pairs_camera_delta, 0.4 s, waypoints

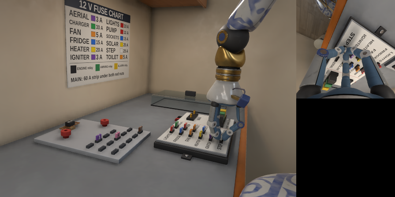R 192 98 583, -5 98 21, -91 -13 40, 0, tips 0 -10 144, 4 5 144, -5 4 143. Base. Camera 254, 5 -98 -21

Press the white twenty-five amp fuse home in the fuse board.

position x=+0 y=-6 z=-1 rotation rx=+0.1 ry=+0.0 rz=+0.1 grip=+45 thumb thumb_x=+0 thumb_y=+32 thumb_z=-26 index index_x=-35 index_y=-22 index_z=-41 middle middle_x=+35 middle_y=-22 middle_z=-40 | base forward=+0 left=+0 turn_left=+0.0
